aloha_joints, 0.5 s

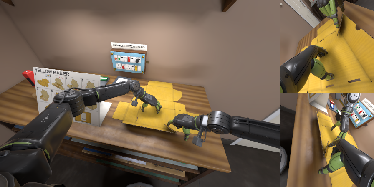R joints 85 53 -109 119 61 -35 23, 410 -115 55, 0 2 -100, 57 82 2, 62, tips 15 -4 125, 15 102 124, 6 44 74, -10 40 66, -21 39 59. L joints 70 25 -86 68 102 -51 -50, 541 40 16, 1 0 -100, -14 99 0, 79, tips 11 -2 124, 21 -96 125, 4 -95 124, -12 -97 122, -28 -97 106. Torso joints 454. Base. Head 12 43. Camera 102 14 587, 71 15 -69, 20 -98 0
[1.223, 0.430, -1.502, 1.187, 1.784, -0.896, -0.874, 0.82, 0.011, -0.002, 0.124, 0.021, -0.096, 0.125, 0.004, -0.095, 0.124, -0.012, -0.097, 0.122, -0.028, -0.097, 0.106, 1.476, 0.928, -1.899, 2.078, 1.071, -0.615, 0.396, 0.64, 0.015, -0.004, 0.125, 0.015, 0.102, 0.124, 0.006, 0.044, 0.074, -0.010, 0.040, 0.066, -0.021, 0.039, 0.059, 0.454, 0.000, 0.000, 0.000, 0.202, 0.759]

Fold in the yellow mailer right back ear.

[1.201, 0.430, -1.510, 1.169, 1.795, -0.892, -0.900, 0.86, 0.015, 0.002, 0.124, 0.021, -0.095, 0.125, 0.004, -0.096, 0.125, -0.012, -0.097, 0.122, -0.028, -0.097, 0.106, 1.627, 0.960, -1.909, 1.962, 1.449, -0.629, 0.073, 0.63, 0.015, -0.004, 0.125, 0.015, 0.098, 0.125, 0.006, 0.044, 0.074, -0.010, 0.040, 0.065, -0.021, 0.039, 0.059, 0.454, 0.000, 0.000, 0.000, 0.202, 0.759]
